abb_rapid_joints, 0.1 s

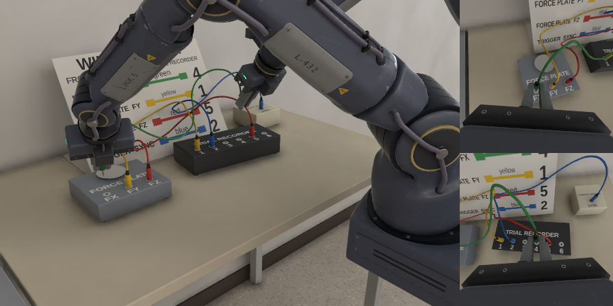R joints -35 51 -2 90 -69 35 85, 579 50 156, 60 0 -80, 0 -100 0, 10. L joints 54 36 26 90 9 25 -71, 558 440 118, 60 -22 -77, -34 -94 0, 11. Torso joints 505. Base. Camera -212 768 488, 70 -59 -40, -65 -76 -1
T_ROB_R: MoveAbsJ [-34.9,51.1,-2.0,90.0,-69.4,35.2,84.9], vmax, fine, tool0;
T_ROB_R: g_MoveTo 10.5;
T_ROB_L: MoveAbsJ [53.7,35.6,25.6,89.8,9.3,24.7,-70.5], vmax, fine, tool0;
T_ROB_L: g_MoveTo 10.8;
Set_torso [505.2];
Set_base [0.0,0.0,0.0];

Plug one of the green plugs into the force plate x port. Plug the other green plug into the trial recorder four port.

T_ROB_R: MoveAbsJ [-38.9,56.2,-8.9,91.9,-79.5,28.9,99.6], vmax, fine, tool0;
T_ROB_R: g_MoveTo 0.3;
T_ROB_L: MoveAbsJ [54.6,38.3,26.2,90.1,9.2,22.3,-72.1], vmax, fine, tool0;
T_ROB_L: g_MoveTo 0.4;
Set_base [-0.1,0.0,0.0];
